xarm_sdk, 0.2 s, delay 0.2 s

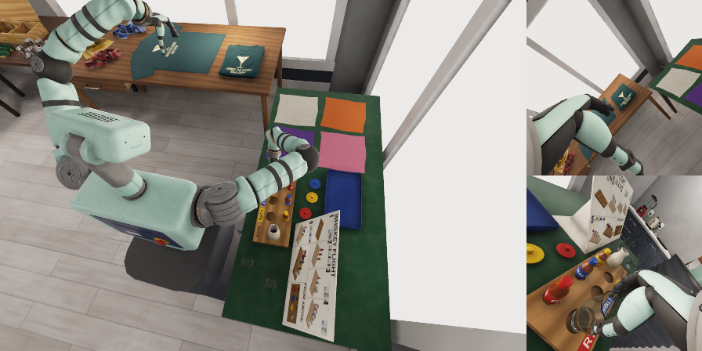R 356 -304 132, -1 1 -100, -100 -8 1, 43, tips 13 6 104, 18 62 105, 4 62 105. L 508 91 660, 0 0 -100, -100 0 0, 81, tips 13 10 103, 18 -89 104, 3 -90 105. Base. Camera -173 -442 1129, 46 17 -87, 24 -97 -6
right.set_servo_cartesian([356.4, -303.6, 132.4, 179.5, 0.8, -85.2])
right.set_gripper_position(456)
right.move_thumb(13.3, 6.5, 104.5)
right.move_index(17.6, 62.4, 105.3)
right.move_middle(3.9, 62.2, 105.0)
left.set_servo_cartesian([508.2, 91.1, 660.3, -179.9, 0.0, -90.0])
left.set_gripper_position(850)
left.move_thumb(12.7, 10.3, 103.3)
left.move_index(17.8, -89.1, 104.3)
left.move_middle(3.4, -89.5, 105.2)
base.move(0.0, 0.0, 0.0)

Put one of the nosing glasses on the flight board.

right.set_servo_cartesian([357.3, -304.8, 130.2, 179.8, 0.4, -85.2])
right.set_gripper_position(303)
right.move_thumb(14.3, 24.5, 102.4)
right.move_index(17.5, 52.3, 103.3)
right.move_middle(4.2, 55.4, 102.9)
left.set_servo_cartesian([508.3, 91.0, 660.3, -179.9, 0.0, -90.0])
